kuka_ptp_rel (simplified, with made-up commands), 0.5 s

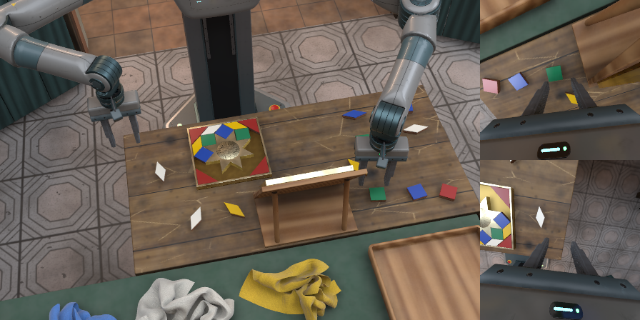R joints 95 64 -96 124 -90 87 -120, 488 -339 121, 0 0 -100, 0 -100 0, 57. L joints 88 38 -99 74 -88 80 -157, 717 307 48, -1 0 -100, -22 -98 1, 57. Torso joints 669. Base. Camera 1609 -151 1471, -59 7 -81, 18 98 -5

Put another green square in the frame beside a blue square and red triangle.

L: PTP_REL {A1 -0.76, A2 -1.33, A3 0.18, A4 -3.79, A5 0.16, A6 -0.34, A7 -0.93}
